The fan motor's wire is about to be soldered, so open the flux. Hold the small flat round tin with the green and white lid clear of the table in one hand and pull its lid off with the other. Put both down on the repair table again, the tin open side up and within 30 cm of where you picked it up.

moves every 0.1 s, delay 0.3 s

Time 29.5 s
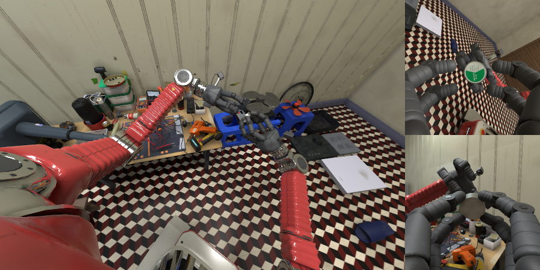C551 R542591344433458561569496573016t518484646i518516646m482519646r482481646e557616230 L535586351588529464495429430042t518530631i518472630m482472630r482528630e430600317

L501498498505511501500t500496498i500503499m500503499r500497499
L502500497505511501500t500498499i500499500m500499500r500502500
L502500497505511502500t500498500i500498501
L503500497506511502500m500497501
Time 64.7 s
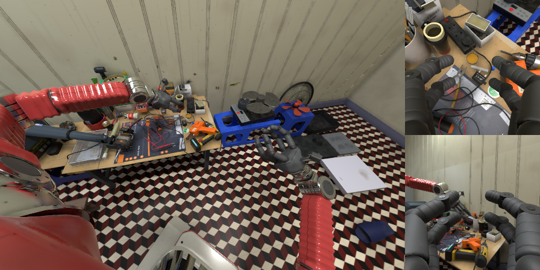C551 R553591324433458561568496573035t519475646i518526646m482526646r482474647e561621213 L464614394542571556580500440051t519534646i518466647m482466646r482534647e375555311

hold
hold
hold
hold
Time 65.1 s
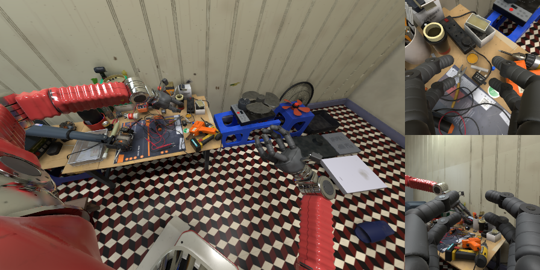C551 R553591324433458561568496573035t519475646i518526646m482526646r482474647e561621213 L464614394543571556580500440051t519534646i518466647m482466646r482534647e375555311

done
